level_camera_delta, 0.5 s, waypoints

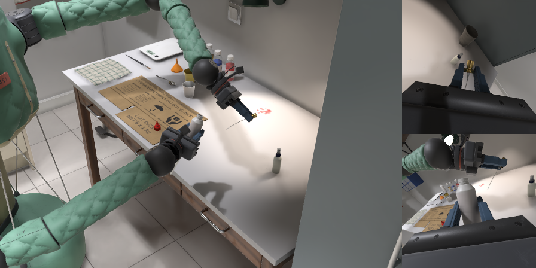R -14 826 1173, 46 11 88, 85 22 -47, 37. L 166 819 1239, 70 54 -47, -28 -39 -87, 23. Camera 1014, 0 58 81, 100 -1 0

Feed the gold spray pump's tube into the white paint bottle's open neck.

R500500500500500500496 L454434502476505467496
